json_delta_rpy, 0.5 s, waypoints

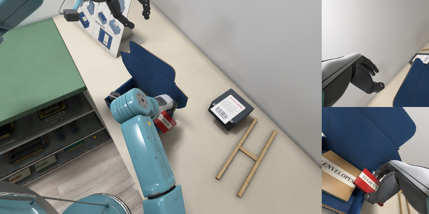R 558 65 106, 0 0 -100, 100 -4 0, 53, tips 15 12 124, 21 80 125, 4 81 125. L 632 246 343, 40 -15 -90, -85 31 -43, 33, tips 15 -23 125, 21 -71 125, 4 -71 125. Base. Camera 360 -134 644, 36 36 -86, 74 -68 2

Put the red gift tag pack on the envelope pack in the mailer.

{"right": {"position": {"x": 0.4, "y": -0.7, "z": 0.6}, "rotation": {"roll": 0.1, "pitch": -0.1, "yaw": 0.0}, "grip": 0.41, "thumb": {"thumb_x": 0.1, "thumb_y": 8.0, "thumb_z": -0.7}, "index": {"index_x": -0.2, "index_y": -6.1, "index_z": -0.5}, "middle": {"middle_x": 0.0, "middle_y": -2.1, "middle_z": -0.8}}, "left": {"position": {"x": -0.1, "y": -0.9, "z": 0.0}, "rotation": {"roll": -0.2, "pitch": 0.1, "yaw": 0.1}, "thumb": {"thumb_x": 0.2, "thumb_y": 0.1, "thumb_z": 0.0}, "index": {"index_x": 0.0, "index_y": -0.1, "index_z": 0.0}, "middle": {"middle_x": 0.0, "middle_y": -0.1, "middle_z": 0.0}}, "base": {"forward": -9.4, "left": 30.6, "turn_left": 9.1}}
